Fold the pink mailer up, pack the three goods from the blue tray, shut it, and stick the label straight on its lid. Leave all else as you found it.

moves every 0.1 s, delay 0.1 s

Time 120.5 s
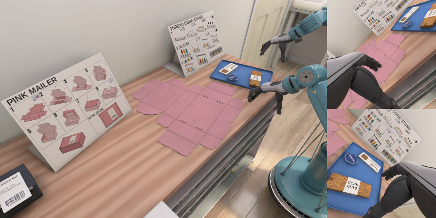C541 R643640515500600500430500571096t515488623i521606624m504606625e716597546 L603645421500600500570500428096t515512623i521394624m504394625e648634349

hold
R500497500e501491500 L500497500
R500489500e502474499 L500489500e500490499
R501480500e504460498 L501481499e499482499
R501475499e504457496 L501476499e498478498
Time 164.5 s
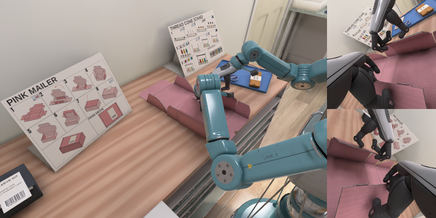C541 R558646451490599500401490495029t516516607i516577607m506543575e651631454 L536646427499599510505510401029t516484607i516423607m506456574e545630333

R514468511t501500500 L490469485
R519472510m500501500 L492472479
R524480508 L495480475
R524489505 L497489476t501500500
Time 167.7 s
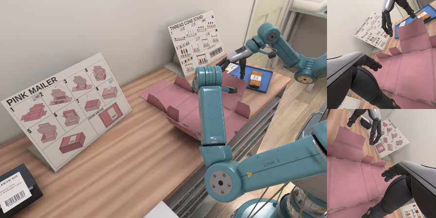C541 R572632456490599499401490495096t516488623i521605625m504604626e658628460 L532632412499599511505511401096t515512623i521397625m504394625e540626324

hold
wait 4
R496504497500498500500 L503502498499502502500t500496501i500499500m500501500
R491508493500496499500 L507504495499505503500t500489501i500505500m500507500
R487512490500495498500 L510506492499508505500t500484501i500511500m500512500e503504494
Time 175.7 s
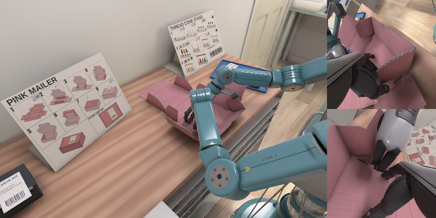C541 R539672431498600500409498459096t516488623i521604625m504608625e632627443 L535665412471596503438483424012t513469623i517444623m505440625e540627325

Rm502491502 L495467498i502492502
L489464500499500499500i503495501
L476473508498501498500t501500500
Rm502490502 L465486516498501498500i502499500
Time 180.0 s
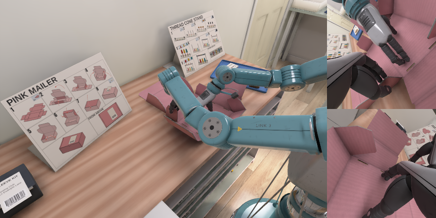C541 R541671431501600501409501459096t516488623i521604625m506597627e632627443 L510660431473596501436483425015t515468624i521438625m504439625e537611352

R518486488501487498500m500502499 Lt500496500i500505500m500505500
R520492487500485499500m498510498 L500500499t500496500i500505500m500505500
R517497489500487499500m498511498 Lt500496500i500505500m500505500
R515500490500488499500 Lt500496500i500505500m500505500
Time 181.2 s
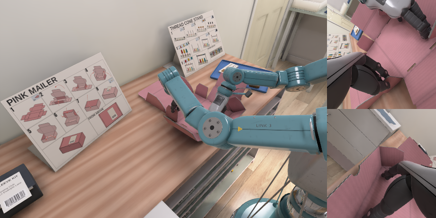C541 R555672422499600501429500429096t515488623i521604625m505607624e640630446 L510660431473596501436483425000t517461624i526449625m505448625e537611352

Rm499499502 L507499496502500503500
R502510501502500496500 L509499493504500504500
L511499491505500505500
Rt500499500m499498502 L513501488504500505500
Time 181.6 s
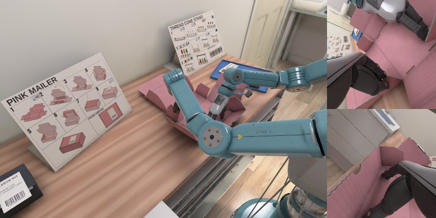C541 R555673422499600500430499429096t515488623i521604625m505608624e641631446 L513659429467594507437484424000t515460624i522448625m505448625e537616344

Rm499497503 L515503486503500504500
Rm498497503 L516505484
L516508484
L516512484
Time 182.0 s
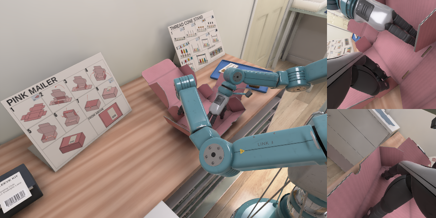C541 R555672422498600500430499429096t515487623i521604625m505607625e641631446 L518659425462592511438484423000t515461624i522448625m505449624e537620337

L516516484
Rm498497502 L514520485t506472487m500506498
L512523487498500498500
L509523489
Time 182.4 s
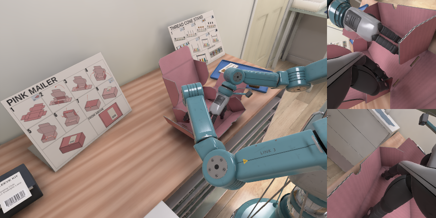C541 R555672422498600500430499429096t515487623i521604625m504607625e641631446 L525665419462592511438484423000t515461624i522448625m505450623e539625329

Rm499496502 L506522492
L503517495m500505500
hold
hold
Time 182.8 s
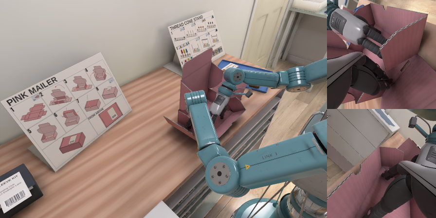C541 R555672422498600500430498429096t515487623i521604625m504607625e641631446 L527669418462592511438484423000t515461624i522448625m505450623e540627327

L499506498
R502509502t500503501i500497501m500495501
R504502505t500509502i500492501m500490501
R508493509t500512501i500489500m500487500
R515482517t500512500
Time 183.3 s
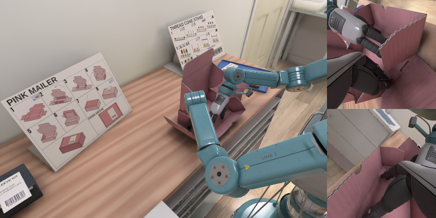C541 R557671424501600501430501429087t516495625i521596627m504600626e642630448 L527669418463592511437484424000t515461624i522448625m505450623e540627327

R519472520t500511499i500495498m500490499
R519463515t499512500i500494499m500488500 Lt506471486i497517491m500504499
R517458503501500501500t500507500i500489500m500488500
R515466482504499504500t500506500i500494500m500495500
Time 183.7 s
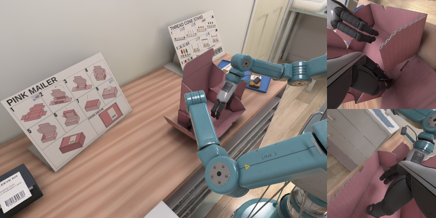C541 R564659429501600502429503429064t515508624i521588625m504587625e646628454 L527669418463592511438484424000t516461624i523449625m504450623e540627327

R514481462506498507500t500504500i500495500m500495500
R513492450507498509500t500506500i500497500m500498500
R512498447508498510500t501516498i500489499m500494499
R510503447509498510500t500502500i500498500m500499500
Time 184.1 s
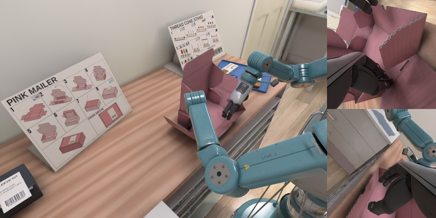C541 R570651410488598513431501427047t515517624i521579625m504580625e649632451 L526669418463592511438484424000t516461624i523449625m504450623e540627327

R508509450509498511500t500496500i501502500
R501521464508498511500 Lt506471486i496518491m500503500
R494533481508499510500i500502500
R492535492507500507500
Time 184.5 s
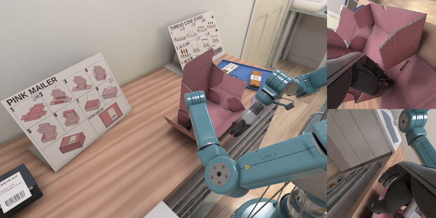C541 R571657396474593524433500426051t515514624i521580625m504580625e651637444 L527669418463592511438484424000t516461624i522449625m504450623e540627327

R491528498505500506500 L499506498499500499500
R483515510505499506500 L500505498501499502500
R477504521506499506500 L500505498504498504500
R478497520507500508500 L500505498504499505500
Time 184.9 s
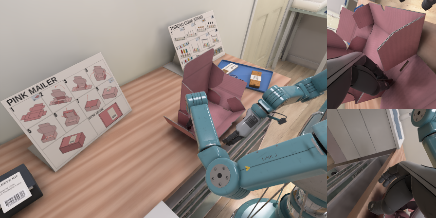C541 R565666397465588532433500426052t515513624i521580625m504580625e654640441 L527670418460591513438484423000t515461624i521448625m504449624e541627326

R485495514507500509500 L500504497503499504500
R489497511508500508500 L499504498502500502500
R489500510508501508500
R490503509508501509500 L500504498500500501500
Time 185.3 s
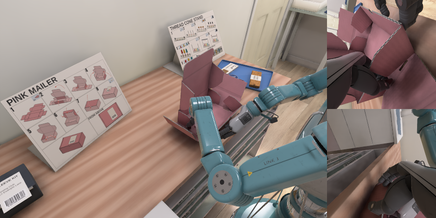C541 R558664403454578542433500425051t515513624i521580625m505579624e653639442 L526669418455587518439485422000t515461624i521448625m504449624e542629322

R491504510508501509500 L502504498502499503500
R492504510507501508500 L504505497505499506500
R494505507506501506500m498504502 L504506496508500509500
R497505503505501504500 L504506496510500511500
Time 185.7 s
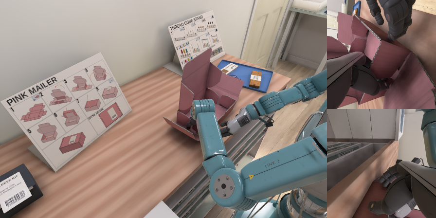C541 R555666406445568549434500425051t515513624i521580625m505579624e656640441 L526670418447581524441486420000t515461624i521448625m504449625e544631318

R499504502503501503500 L504506497511500512500
R499503501502501502500m499503501 L504506497512500513500
Rm499503501 L504507497512500513500t508471486i499518491
Rm499503501 L503508497508500510500
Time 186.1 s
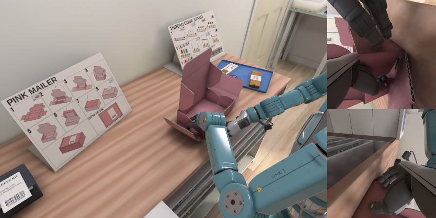C541 R555666407443564551433500426051t515513624i521580625m504580625e657641440 L526670417435567536443489418000t514461624i521448625m504448625e548634312

R499501502 L503508497504500506500
L502508498
L502509498
Rm499503501
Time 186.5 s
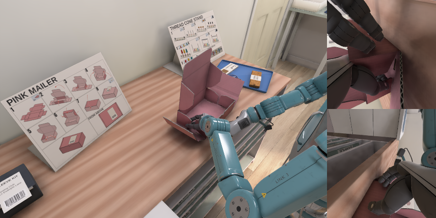C541 R555666407443564551433500425052t515513624i521580625m504580625e657641440 L527670417431561539444490418000t514461624i519449625m504448626e552636309

Lt509471486i500517492m500506497
R501501502m499504501
R511500501
R523498502498501499500
R533494510494499495500m500499500 Lt504473487m501508495
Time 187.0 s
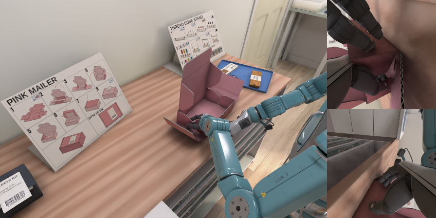C541 R558666407443564552433500426053t515513624i521580625m503583626e661642442 L527670417431561539444490418000t514461624i521449625m503448625e552636309

R536491522490498491500m501497499
R532489530488498489500
R527489533487498488500
R523489533487497488500
